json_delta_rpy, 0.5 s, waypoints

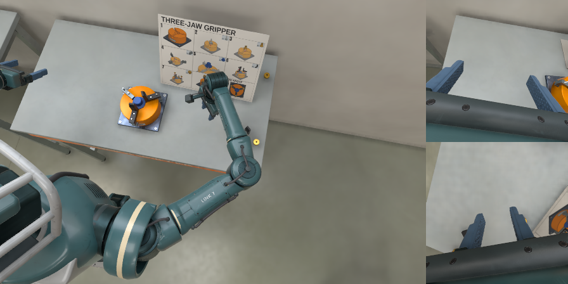R 513 -273 124, -12 13 -98, 75 66 0, 44. L 488 384 239, 74 -6 -67, -8 -100 0, 110. Base. Camera 150 -385 1079, 25 7 -97, 23 -97 -1

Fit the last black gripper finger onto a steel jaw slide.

{"right": {"position": {"x": -9.8, "y": -167.9, "z": -57.3}, "rotation": {"roll": -7.6, "pitch": -6.5, "yaw": 6.5}}, "left": {"position": {"x": 0.1, "y": 0.1, "z": 0.0}}}
